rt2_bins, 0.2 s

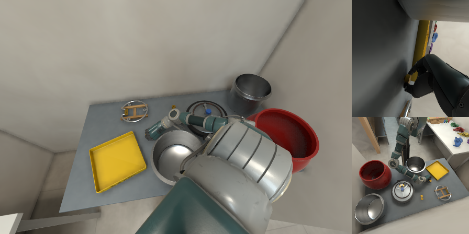R 467 -211 15, 75 25 -62, -31 95 0, 12, tips 15 29 123, 15 66 125, 7 45 62, -10 43 56, -22 42 51. Base. Head -48 56. Camera 99 -58 734, 37 -41 -83, -74 -67 0

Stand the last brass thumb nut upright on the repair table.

0 128 128 137 125 138 128 221 128 125 128 128 130 128 128 128 128 128 128 128 128 128 128 128 128 128 128 128
